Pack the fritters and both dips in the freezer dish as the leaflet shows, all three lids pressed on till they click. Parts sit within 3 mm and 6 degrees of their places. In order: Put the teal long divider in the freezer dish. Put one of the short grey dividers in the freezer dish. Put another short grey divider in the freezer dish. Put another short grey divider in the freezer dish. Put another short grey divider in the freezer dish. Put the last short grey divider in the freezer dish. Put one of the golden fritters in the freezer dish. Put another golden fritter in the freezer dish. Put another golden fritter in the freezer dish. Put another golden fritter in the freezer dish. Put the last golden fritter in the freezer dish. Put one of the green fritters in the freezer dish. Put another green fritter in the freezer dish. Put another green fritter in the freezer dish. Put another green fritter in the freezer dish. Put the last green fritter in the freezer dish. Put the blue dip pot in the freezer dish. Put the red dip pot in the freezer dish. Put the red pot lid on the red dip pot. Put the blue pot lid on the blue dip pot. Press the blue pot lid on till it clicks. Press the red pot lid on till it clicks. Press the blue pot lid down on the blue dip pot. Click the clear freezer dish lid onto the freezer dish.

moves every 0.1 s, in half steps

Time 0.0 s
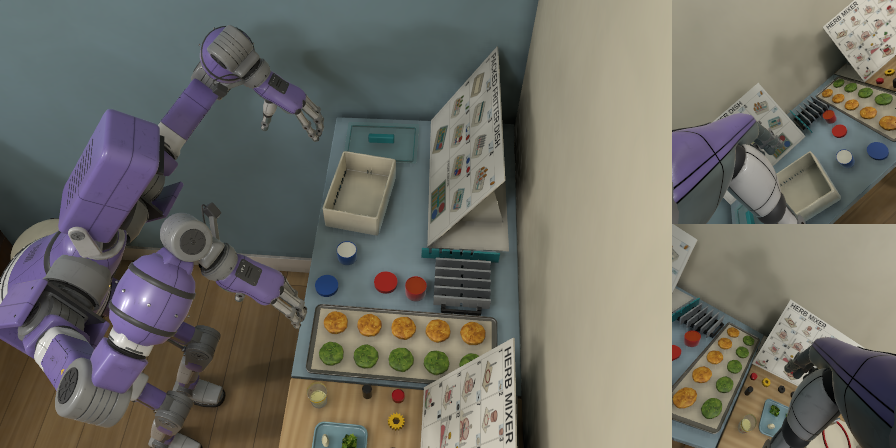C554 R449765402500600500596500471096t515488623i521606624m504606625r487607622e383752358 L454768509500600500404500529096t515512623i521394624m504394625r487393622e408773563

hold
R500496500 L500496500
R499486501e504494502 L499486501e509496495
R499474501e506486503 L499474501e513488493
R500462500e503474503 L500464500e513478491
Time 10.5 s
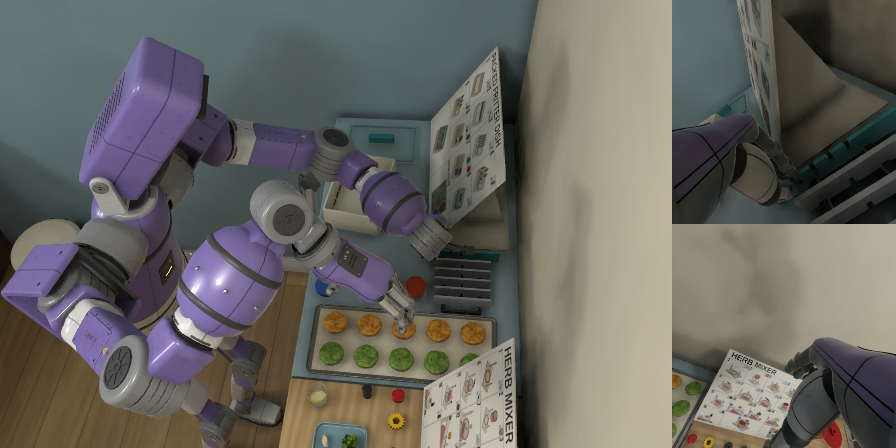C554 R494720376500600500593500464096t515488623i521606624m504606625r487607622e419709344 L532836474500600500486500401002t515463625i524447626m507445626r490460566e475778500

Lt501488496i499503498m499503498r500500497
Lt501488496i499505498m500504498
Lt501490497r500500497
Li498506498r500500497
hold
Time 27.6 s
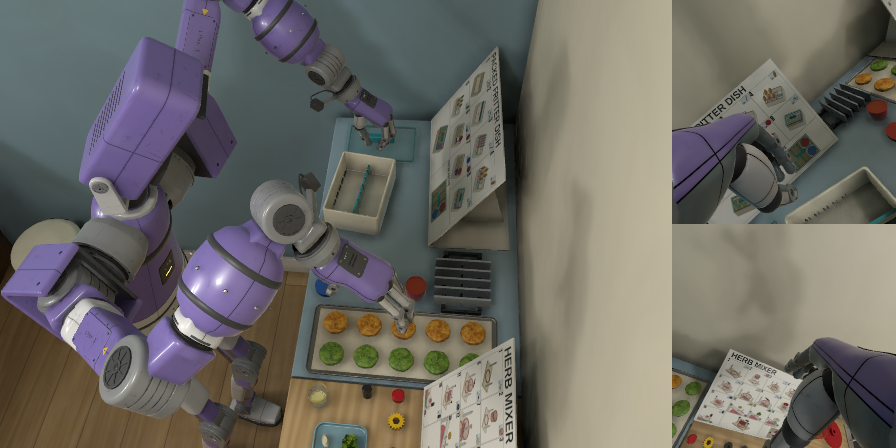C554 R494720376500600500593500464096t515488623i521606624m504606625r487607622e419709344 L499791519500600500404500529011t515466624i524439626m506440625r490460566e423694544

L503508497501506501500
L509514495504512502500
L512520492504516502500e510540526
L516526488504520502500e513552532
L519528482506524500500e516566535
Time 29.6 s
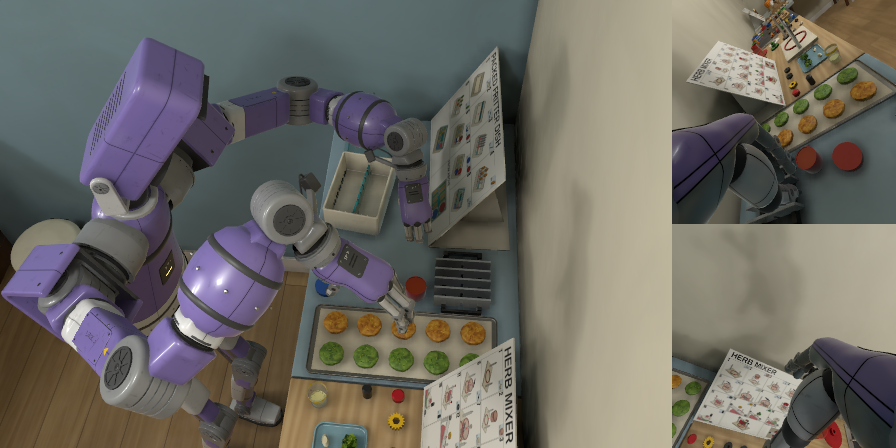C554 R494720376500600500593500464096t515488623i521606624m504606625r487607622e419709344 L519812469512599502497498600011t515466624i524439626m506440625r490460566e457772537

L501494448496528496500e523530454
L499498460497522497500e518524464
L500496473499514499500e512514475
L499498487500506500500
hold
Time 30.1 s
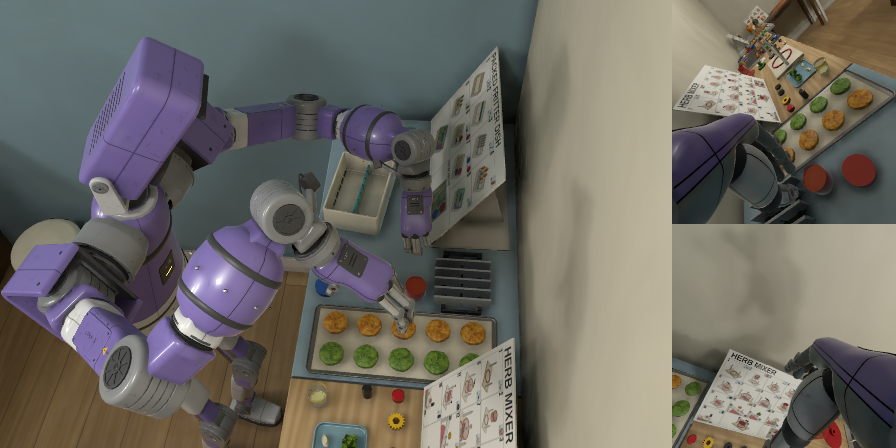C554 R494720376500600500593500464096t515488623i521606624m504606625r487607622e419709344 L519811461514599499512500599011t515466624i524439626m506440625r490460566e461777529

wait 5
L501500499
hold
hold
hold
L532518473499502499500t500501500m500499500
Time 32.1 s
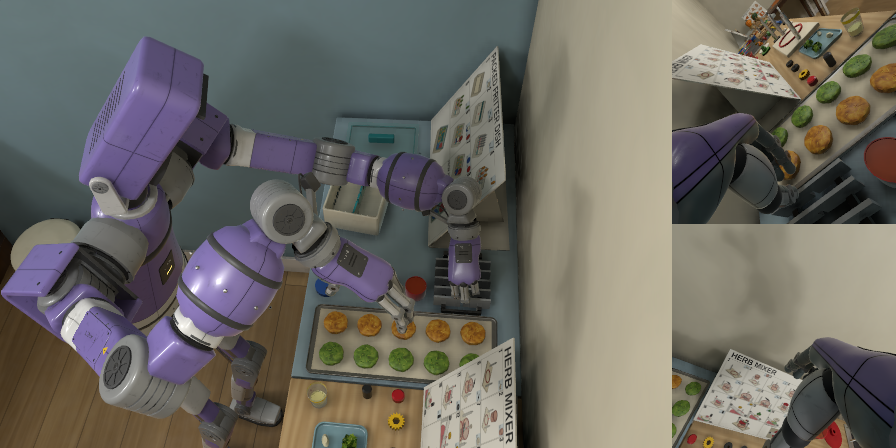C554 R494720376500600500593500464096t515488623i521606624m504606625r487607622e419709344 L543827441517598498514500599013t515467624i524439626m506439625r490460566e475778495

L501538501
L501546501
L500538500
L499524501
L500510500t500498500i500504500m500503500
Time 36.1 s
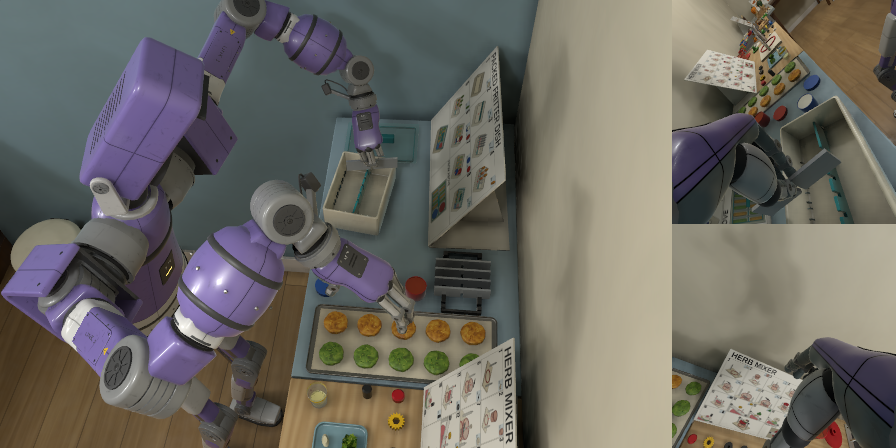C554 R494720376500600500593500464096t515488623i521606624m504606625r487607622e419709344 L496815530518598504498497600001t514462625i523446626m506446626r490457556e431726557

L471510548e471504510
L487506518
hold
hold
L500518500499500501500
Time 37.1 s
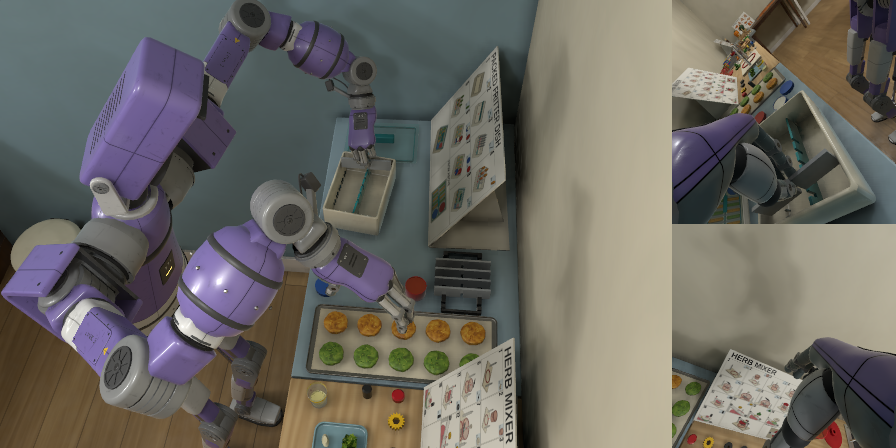C554 R494720376500600500593500464096t515488623i521606624m504606625r487607622e419709344 L493824536516599499518498598001t514462625i523446626m506446626r490457556e432735558

L501520507500526500500
L503524506500516500500
L501526504
L500526500
hold
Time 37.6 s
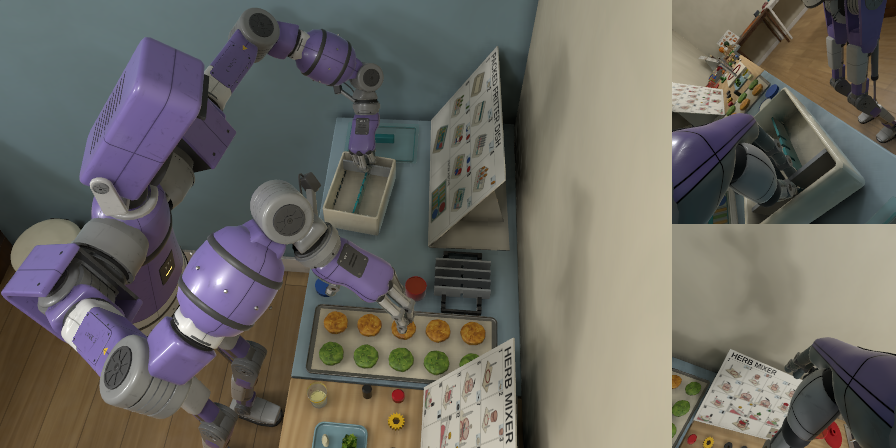C554 R494720376500600500593500464096t515488623i521606624m504606625r487607622e419709344 L493830536516599497528499596001t514462625i523446626m506446626r490457556e436741557

L500506500t501493498i500504499m500504498
Lt500498499i500502499m500501499
Lt500501500i500499500m500499500
Lt500501500m500499500
Lt500502500i500498500m500498500
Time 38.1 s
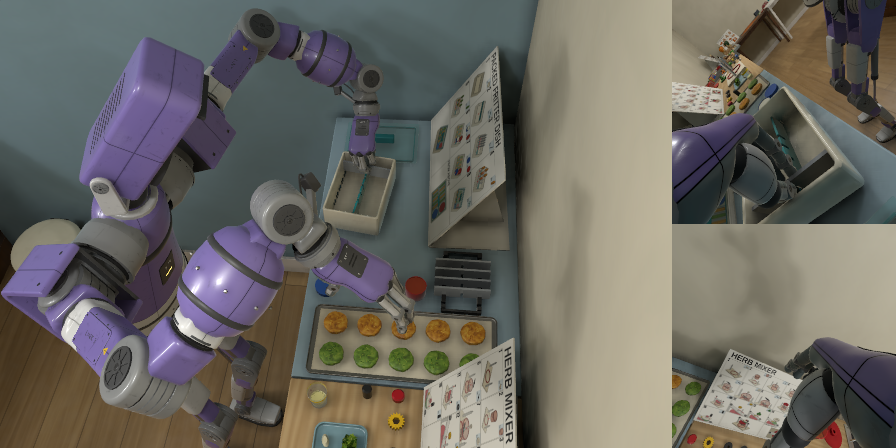C554 R494720376500600500593500464096t515488623i521606624m504606625r487607622e419709344 L493830536516599497528499596004t514463625i524445626m506444626r490457556e436742557

Lt500503500i500497500m500498500
Lt500505500i499495500m500496500r500501502
Li500496500r500501505
Lt500506501r500503506
Lt501506501r500502506
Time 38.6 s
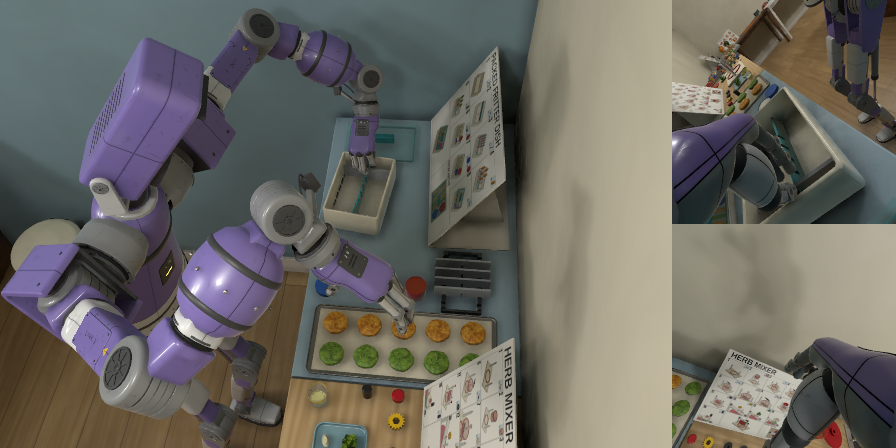C554 R494720376500600500593500464096t515488623i521606624m504606625r487607622e419709344 L493830536516599497528499596009t515464624i524440626m506440626r490459561e436742557

Lr500501505
Lt501507501
Lr500500502
hold
Lt500508501m501500499
hold
Lt500509502
hold
Lt500509502
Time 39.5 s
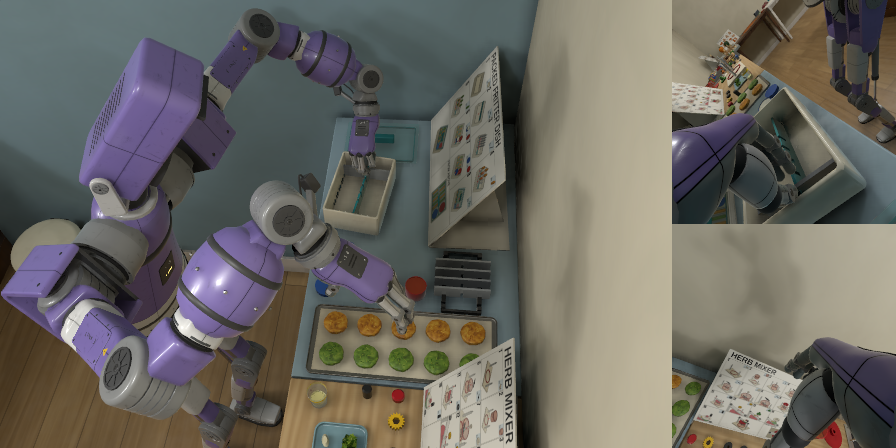C554 R494720376500600500593500464096t515488623i521606624m504606625r487607622e419709344 L493830536516599497528499596011t515466624i524440626m507440625r490460566e436742557

hold
Lt500509502
L501502504503500500500
L503498494511500500500
L506496486523498501500t500509502
L509496478531498501500
L509500475535496503500
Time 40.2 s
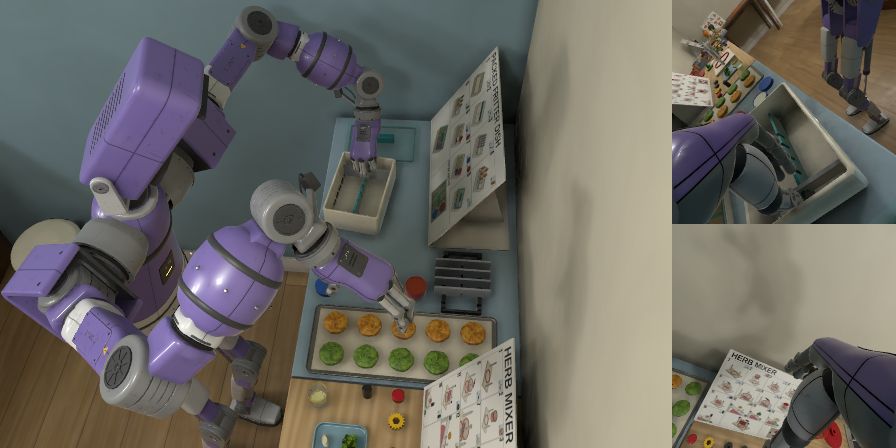C554 R494720376500600500593500464096t515488623i521606624m504606625r487607622e419709344 L494830534515598511527485595019t515474626i524440626m507440625r490460566e436740557

L511502474535496503500t500495499
L512504472537498501500t500492498
L512506475535498500500
L512508478535498500500
L509520486523498501500
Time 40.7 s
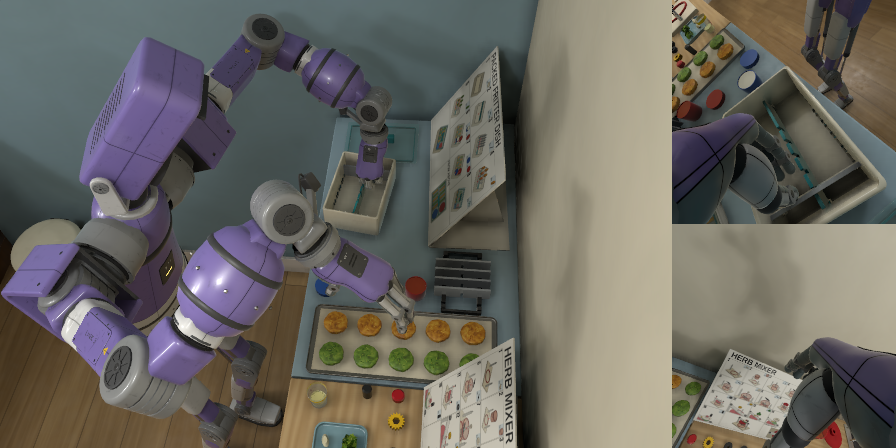C554 R494720376500600500593500464096t515488623i521606624m504606625r487607622e419709344 L497830529514591539525459588013t515468624i524440626m507440625r490460566e440746555

L504532496t500499500
L500542503
L500540503501500499500
L501528504
L503510506
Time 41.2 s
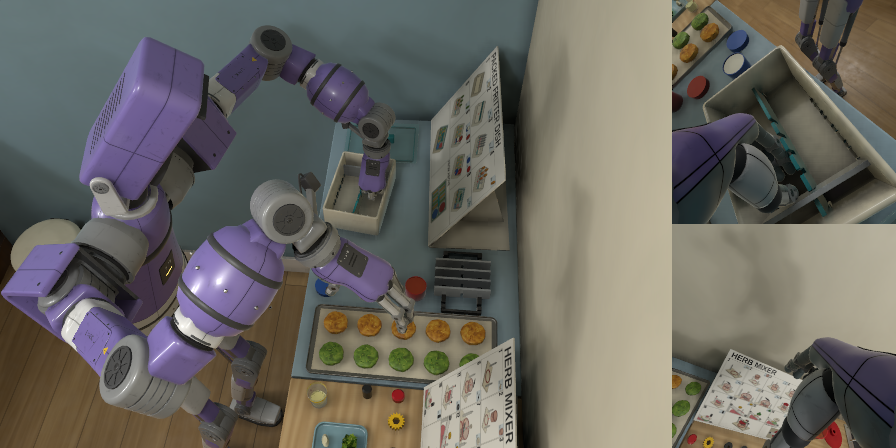C554 R494720376500600500593500464096t515488623i521606624m504606625r487607622e419709344 L498839529513588545525453585012t515466624i524440626m507440625r490460566e442751554

L501500507
L501500507
L502500509
L502500509
L500492503t500503501
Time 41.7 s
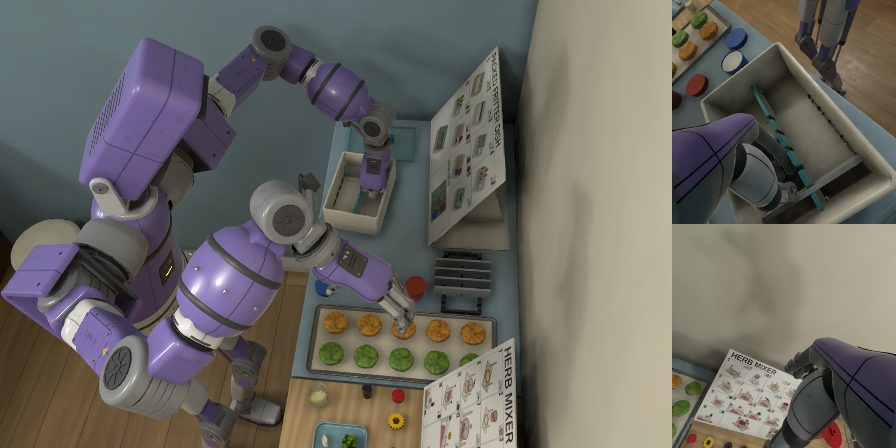C554 R494720376500600500593500464096t515488623i521606624m504606625r487607622e419709344 L498839530513588545525453585008t515463623i524440626m507440625r490460566e442751554

L496484496497500500500t499505501
L492476497487500504500
L488472505477500508500t500504501
L484470512473500509500t500501500
L484470512470500509500t500499500
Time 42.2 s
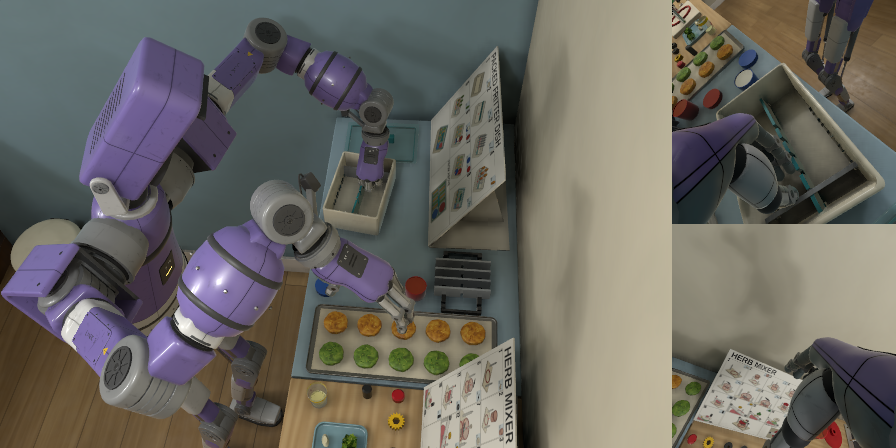C554 R494720376500600500593500464096t515488623i521606624m504606625r487607622e419709344 L496833530510594533526465590013t515468625i524440626m507440625r490460566e440746555

L482470513468500510500
L482472513468500510500
L490482509480500505500
L497492503491500502500
L500500500
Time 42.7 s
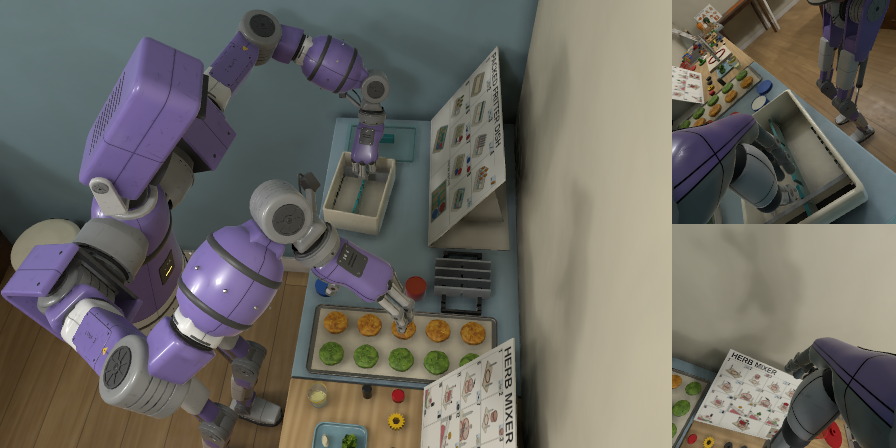C554 R494720376500600500593500464096t515488623i521606624m504606625r487607622e419709344 L492828532505599514528486595012t515467624i524440626m507440625r490460566e438742556

hold
L500496497
L501470486
L507448469499498499500
L526458440497498497500
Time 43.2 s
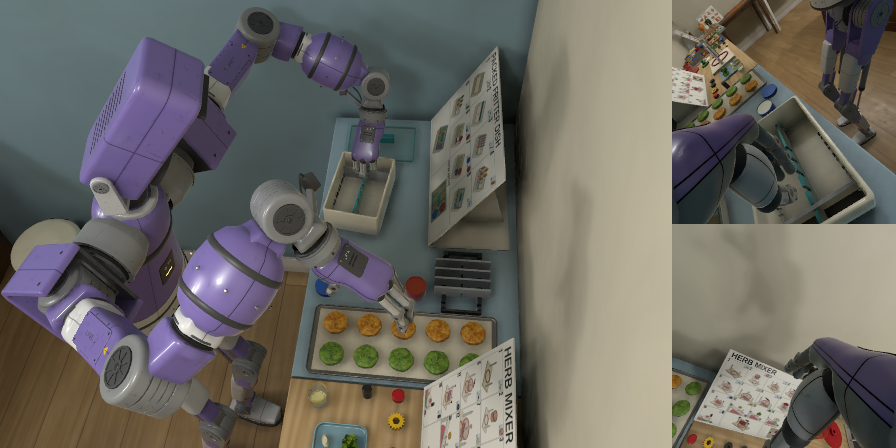C554 R494720376500600500593500464096t515488623i521606624m504606625r487607622e419709344 L493822529504599513527486595012t515467624i524440626m507440625r490460566e437740557

L544486415494498497500
L555504403494496497500
L558506403493494495500
L558508400493494495500
L558510400493496495500e550558457
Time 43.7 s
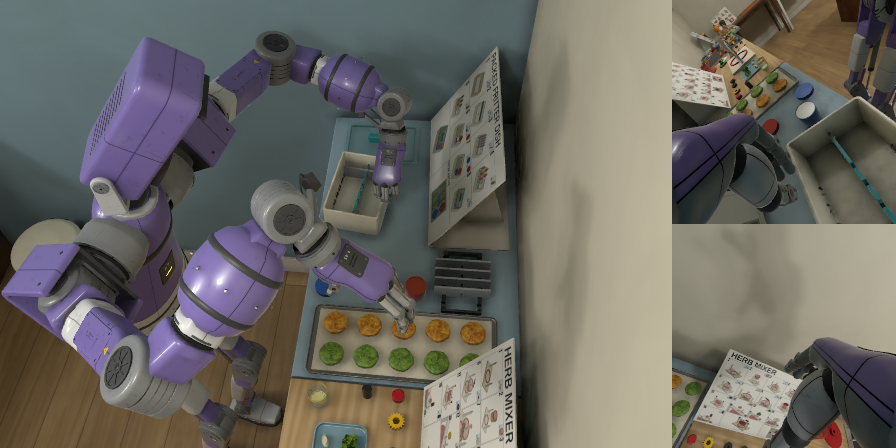C554 R494720376500600500593500464096t515488623i521606624m504606625r487607622e419709344 L506822505507599508523490597012t515467624i524440626m507440625r490460566e447755551

L558510400495496494500
L558510403493496493500
L556512402493496493500
L556510402493496493500
L556510402495494494500
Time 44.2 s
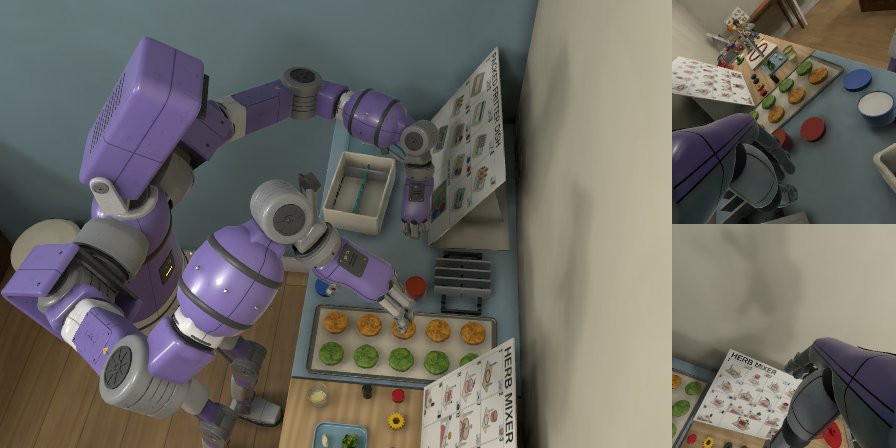C554 R494720376500600500593500464096t515488623i521606624m504606625r487607622e419709344 L522824479511599503519495598012t515467624i524440626m507440625r490460566e461768535

L556512402495494494500
L556512402495494494500
L556512402493496493500
L550510413495496494500
L543508425497496494500
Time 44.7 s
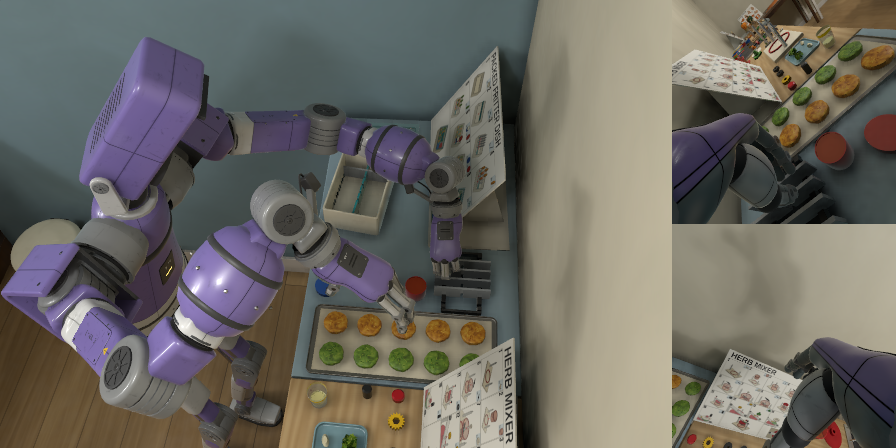C554 R494720376500600500593500464096t515488623i521606624m504606625r487607622e419709344 L536827454515599499515499599012t515467624i524440626m507440625r490460566e472774513

L527504456
L511502485
L501502501499500499500
hold
hold
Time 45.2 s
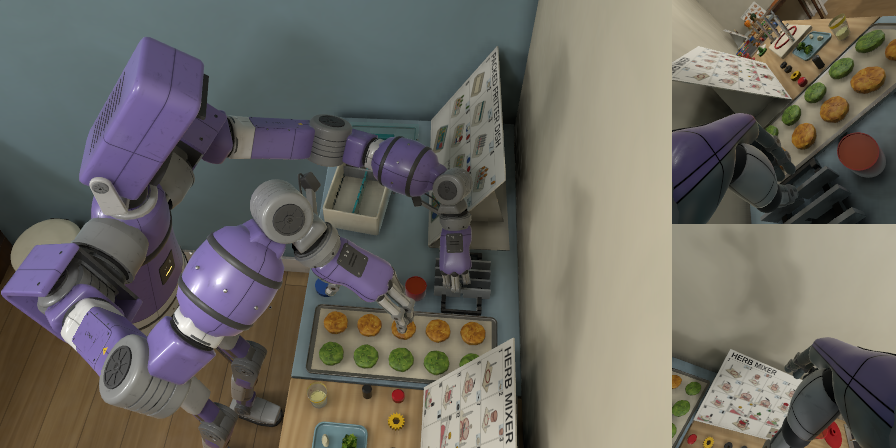C554 R494720376500600500593500464096t515488623i521606624m504606625r487607622e419709344 L539828448517599498514500599012t515467624i524440626m507440625r490460566e474774507

L497520500499500499500e497502503
L497538500e496510498
L499544501
L500540500
L501522499
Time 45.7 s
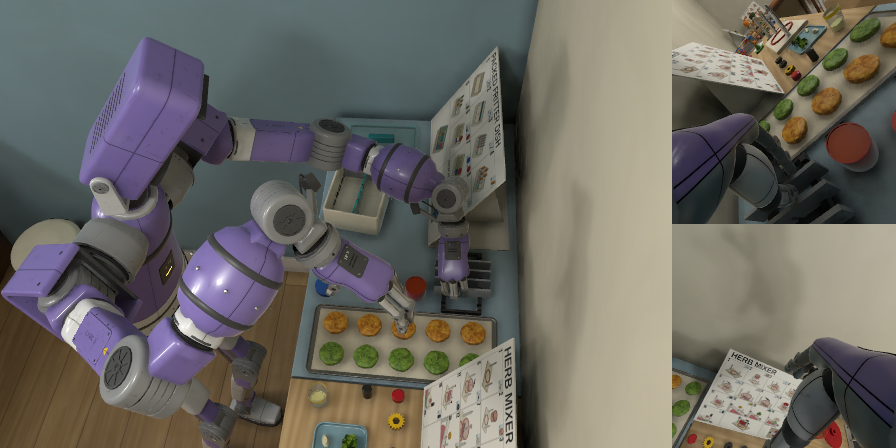C554 R494720376500600500593500464096t515488623i521606624m504606625r487607622e419709344 L539836448518598497514500599012t515467624i524440626m507440625r490460566e473777506

L500510500t500497500i500504500m500502501
Lt500495500i500506500m500504501
Lt500495500i500507500m500505500
Lt500495500i500507500m500506500
Lt501500500i500502499m500506500
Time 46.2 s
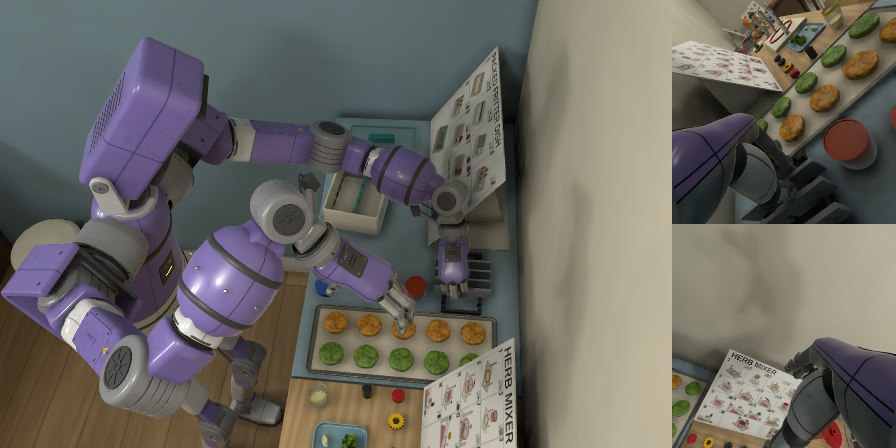C554 R494720376500600500593500464096t515488623i521606624m504606625r487607622e419709344 L539837448518598497514500599002t515463625i524445627m507445626r490460566e473777505

Lt501495498i499504498m499502499
Lt501489496i499505497m499502497r500500497
Lt501487495i499505498
Lt501488496i498506498m500504498r500500497
Lt501490497r500500497
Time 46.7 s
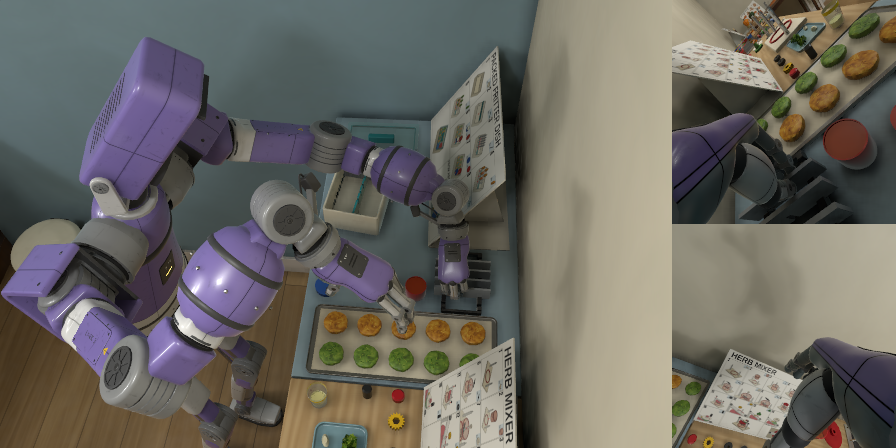C554 R494720376500600500593500464096t515488623i521606624m504606625r487607622e419709344 L539837448518598497514500599001t515461624i524446626m506445625r490460563e473777505

L500496500
L500480500r500500497
L500460503
L494436511r500499497
L485420525499498501500
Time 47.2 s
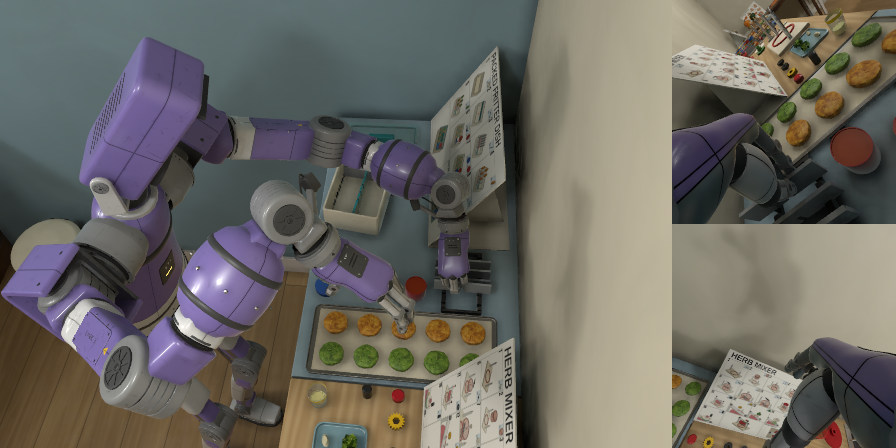C554 R494720376500600500593500464096t515488623i521606624m504606625r487607622e419709344 L539830449518598497514500599001t515462624i524446626m507445625r490459559e473775509

L468424551499496501500
L452438577500496500500r500499498
L441458592500496500500e448468608
L437468599499494501500e439460608
L435480601500494503500
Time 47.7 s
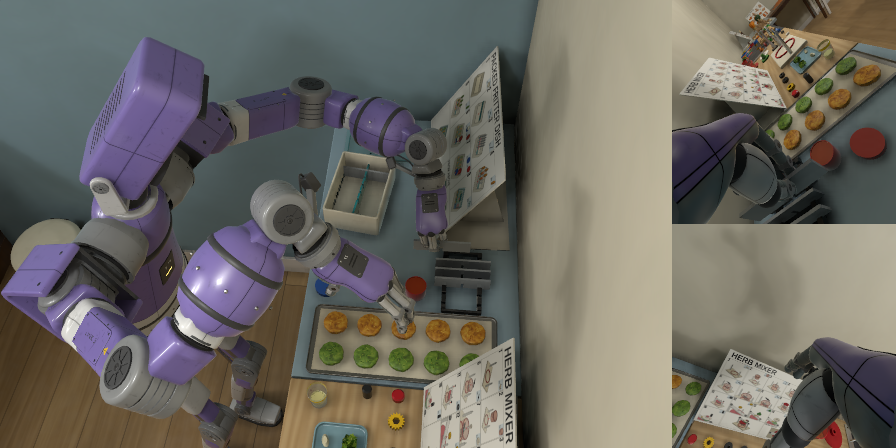C554 R494720376500600500593500464096t515488623i521606624m504606625r487607622e419709344 L527815468518598498510501600001t515462624i524446626m507445625r490458556e463767533

L435486601500496503500
L435490604500496503500
L436496602499496501500
L435500604500494500500
L435502604501494501500
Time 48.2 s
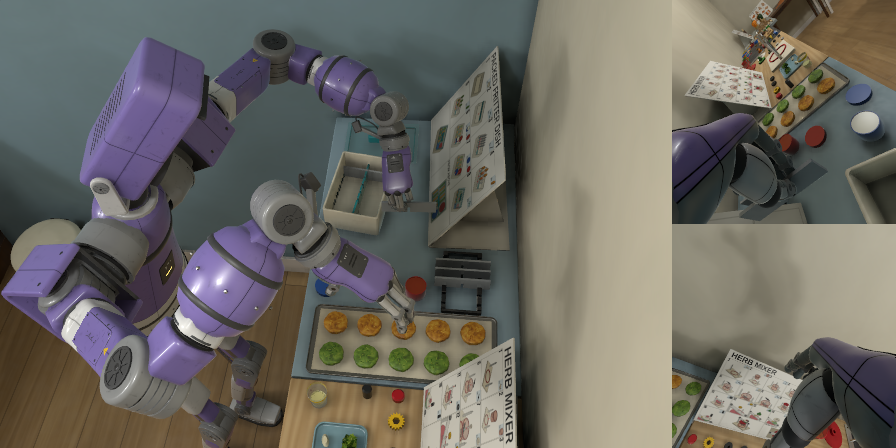C554 R494720376500600500593500464096t515488623i521606624m504606625r487607622e419709344 L510813494518598498505501600001t515462624i524446626m507445625r490458556e443750553

L435504604
L436508602500496503500
L436512602500494500500e446430512
L438514601500494500500
L442516594500496500500
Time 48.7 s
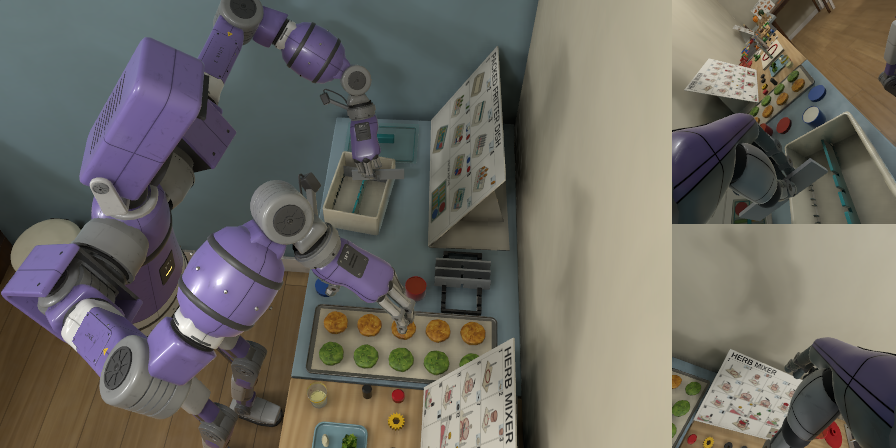C554 R494720376500600500593500464096t515488623i521606624m504606625r487607622e419709344 L495814518518598500501500600001t515462624i524446626m507445625r490458556e428728559

L452518577501496501500
L470512547
hold
L499502501
hold
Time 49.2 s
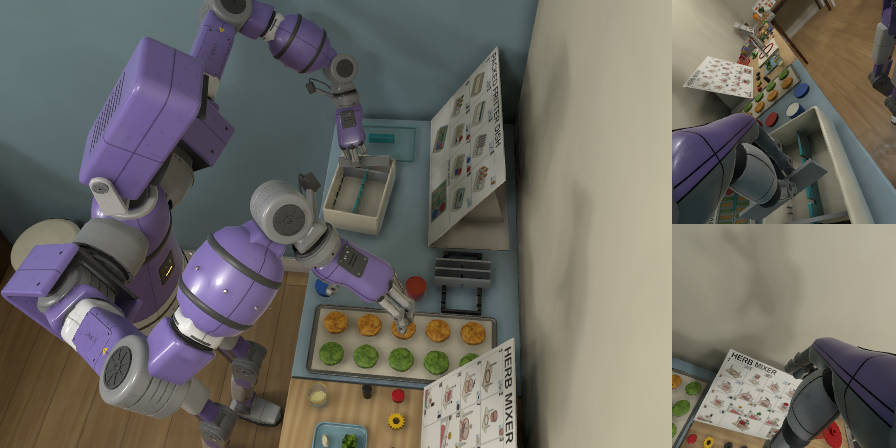C554 R494720376500600500593500464096t515488623i521606624m504606625r487607622e419709344 L487817531518598501498500600001t515462624i524446626m507445625r490458556e423726559

hold
L499518499494496500500e497522506
L499536499489496500500e500540508
L500538503492510500500
L501528507497528500500
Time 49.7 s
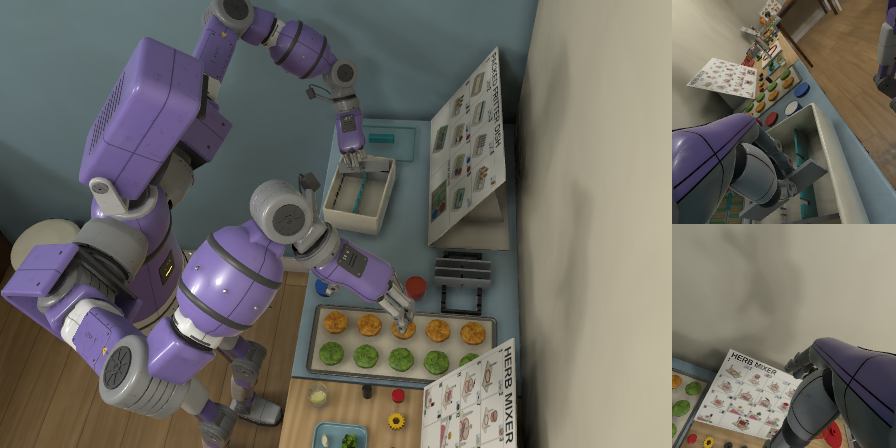C554 R494720376500600500593500464096t515488623i521606624m504606625r487607622e419709344 L487822531518598495499505600001t515462624i524446626m507445625r490458556e424731560

L501522507500536500500
L501522507500536500500
L500528506501526499500
L500534503500512500500
L500534500
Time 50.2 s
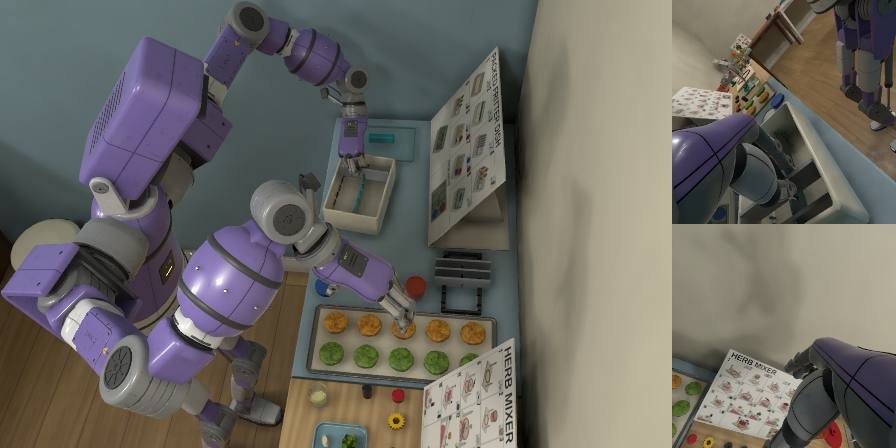C554 R494720376500600500593500464096t515488623i521606624m504606625r487607622e419709344 L487829532516598491524505597001t515462624i524446626m507445625r490458556e431739559

L500532500
L500530500
L500526500t501492498i499504499m499504498r500499500
L500516500t500497499i500501499m500501499
Lt500501500i500499500m500499500r500501500
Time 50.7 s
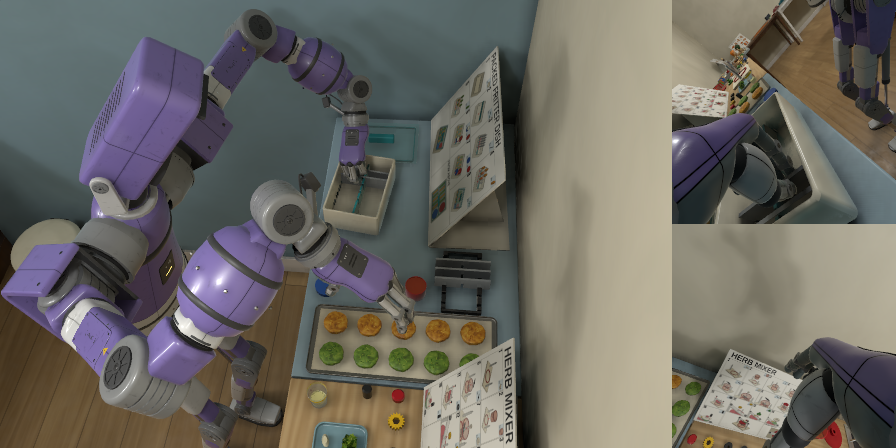C554 R494720376500600500593500464096t515488623i521606624m504606625r487607622e419709344 L487836532516598491524505597001t514462624i524446626m506445625r490457556e434742558

Lt500501500i500499500m500499500r500501500
Lt500502500i500498500m500498500
L500500500t500502500i500498500m500498500
Lt500504500i500496500m500496500
Lt500503500i500496500r500500502
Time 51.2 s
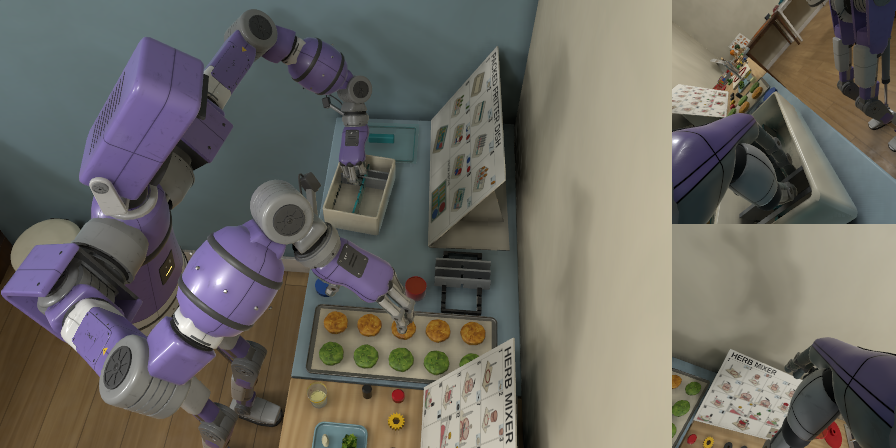C554 R494720376500600500593500464096t515488623i521606624m504606625r487607622e419709344 L487836532516598491524505597008t514465624i524443626m506442626r490458556e434742558

hold
hold
Lt501502500
Lt501503500
hold
hold
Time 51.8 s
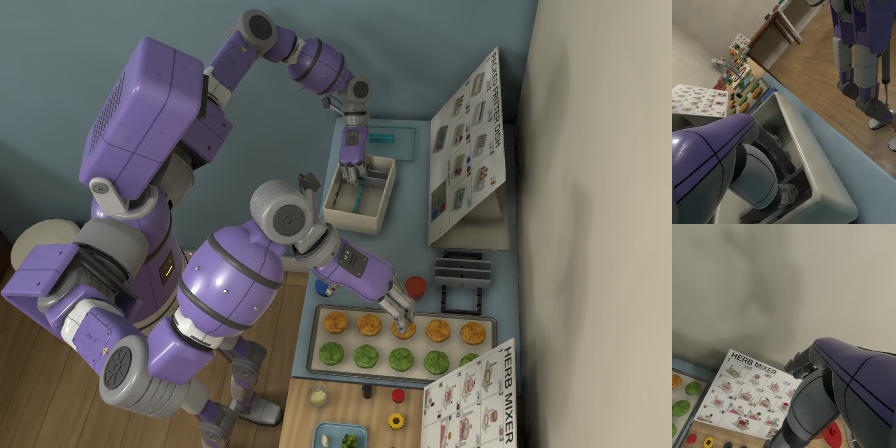C554 R494720376500600500593500464096t515488623i521606624m504606625r487607622e419709344 L487836532516598491524505597011t515466624i524440626m506440626r490458558e434742558

Lt500504501
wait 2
L501468501t500504501
L503436497t500505502i500499500r500501502
L517424474t500501501r500501505
L535438446t500498500r500501506
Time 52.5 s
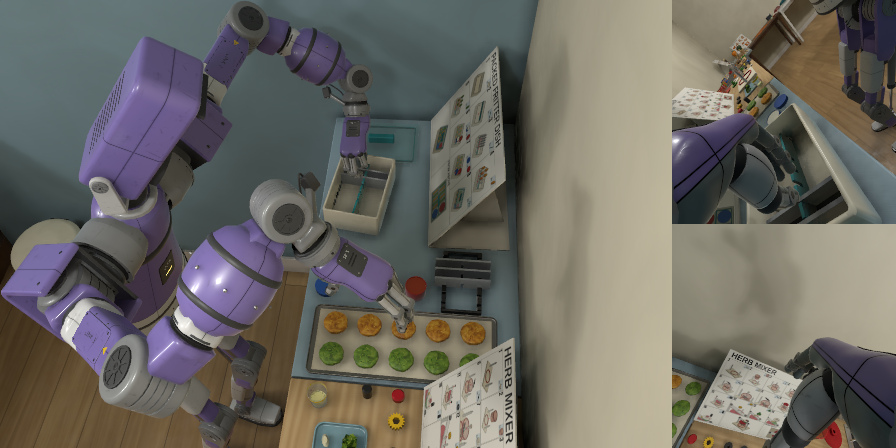C554 R494720376500600500593500464096t515488623i521606624m504606625r487607622e419709344 L489825529516598491524505597015t515470625i524439626m506440626r490459561e431738559

L556462422r500501505
L567482405
L571498397500500500500i500501500r500500502
L569504398501498499500
L568508397501496499500
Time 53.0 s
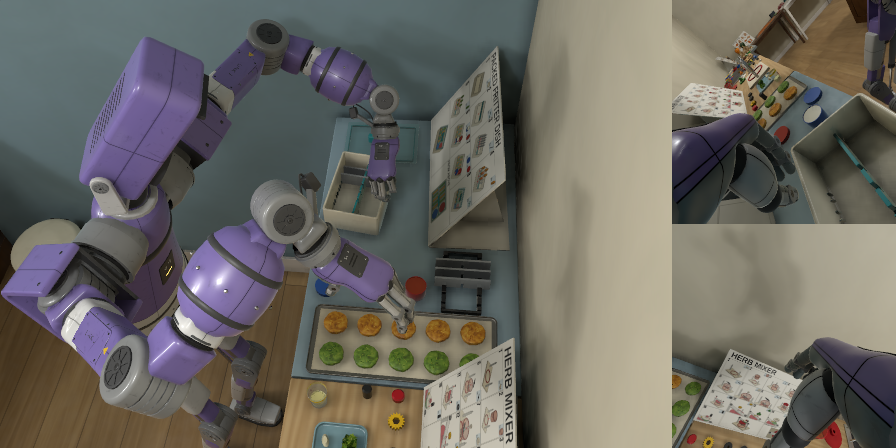C554 R494720376500600500593500464096t515488623i521606624m504606625r487607622e419709344 L506822505516598492523504597013t515468625i524440626m506440626r490460566e442748554

L569508398501494499500
L569510398501494499500
L569512398503494497500e569542439
L569514398503494497500
L569512398503494497500
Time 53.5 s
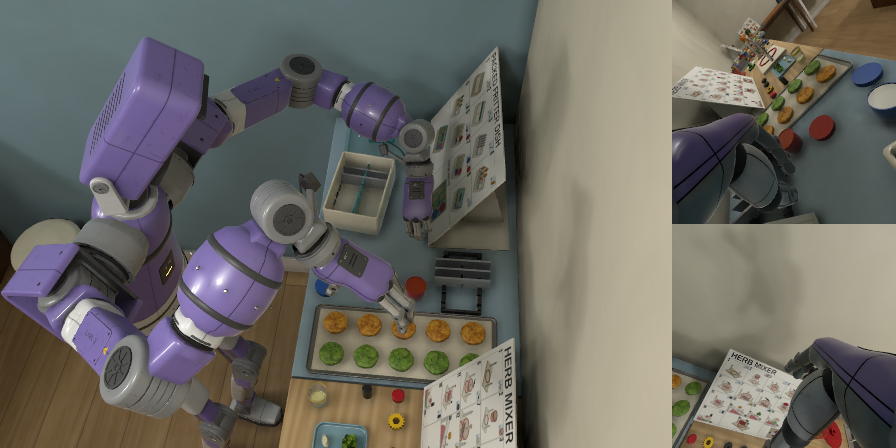C554 R494720376500600500593500464096t515488623i521606624m504606625r487607622e419709344 L524825478517598495518502598013t515468625i524440626m506440626r490460566e459760540

L568514399503494500500
L568514399503494500500
L562514408
L553510421503496497500
L532506455
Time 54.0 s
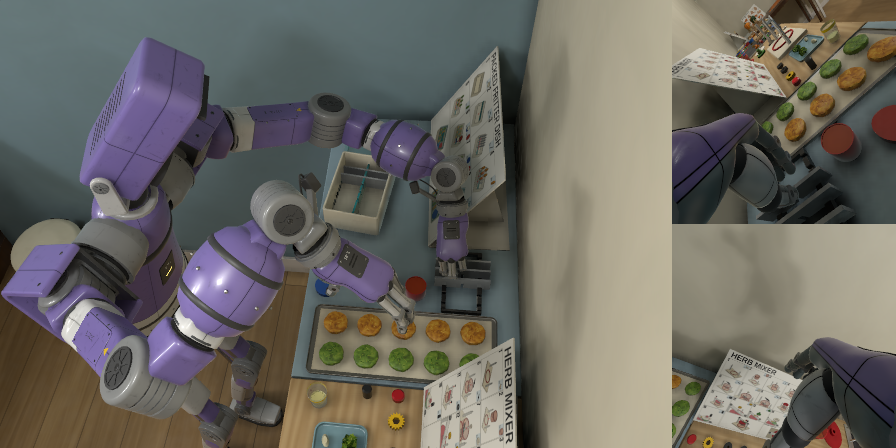C554 R494720376500600500593500464096t515488623i521606624m504606625r487607622e419709344 L539828455517599498514500599013t515468625i524440626m506440626r490460566e474767515

L512502483
hold
hold
L500520503e499502499
L501540501497500500500e499512493
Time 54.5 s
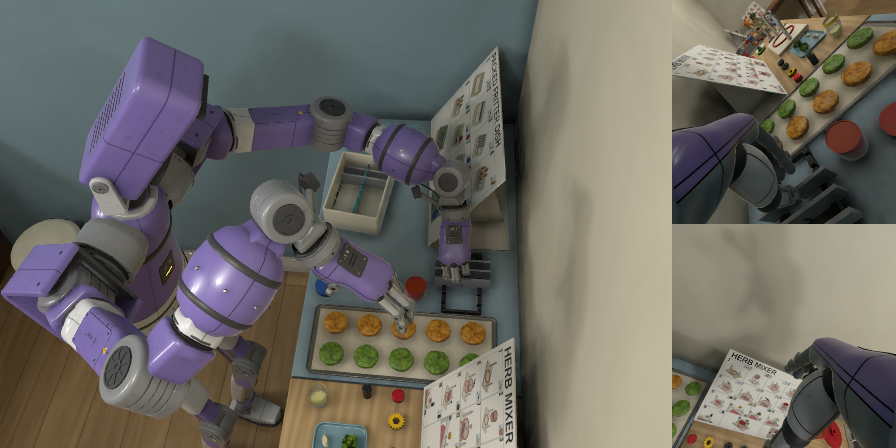C554 R494720376500600500593500464096t515488623i521606624m504606625r487607622e419709344 L540830454517598498514500599013t515468625i524440626m506440626r490460566e475767512

L500546500e498518489
L499540501
L501522501
Lt500496500i500504500m500503500
Lt500494500i500506500m500506500
